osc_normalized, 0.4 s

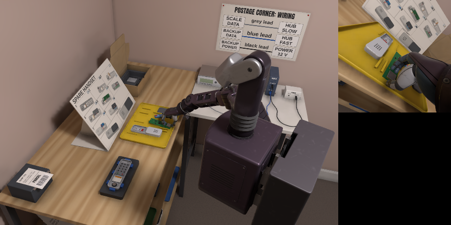R 545 -413 19, 10 3 -99, 95 30 10, 28, tips 13 19 104, 20 60 105, 5 59 105, -8 34 55, -18 33 50. Base. Camera -118 584 1003, 44 -66 -60, -82 -58 4

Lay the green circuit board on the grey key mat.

[0.000, 0.000, 0.000, 0.000, 0.000, 0.000, 0.53, -0.001, 0.032, 0.000, 0.000, -0.025, 0.000, 0.000, -0.027, -0.002, 0.000, 0.000, 0.000, 0.000, 0.000, 0.000, 0.000, 0.000, 0.000]
